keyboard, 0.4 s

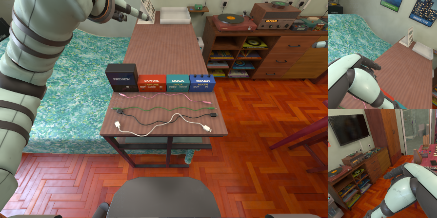R 395 140 291, -17 51 85, 98 -1 20, 61, tips 13 -11 103, 13 89 104, 5 37 63. L -83 127 399, 64 50 58, 74 -21 -64, 61, tips 13 11 103, 13 -89 104, 5 -37 63. Base. Head 0 49. Camera 571, 0 81 59, 100 0 0

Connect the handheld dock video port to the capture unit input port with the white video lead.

R> x1 L> a54 f20 w32 q21 l33
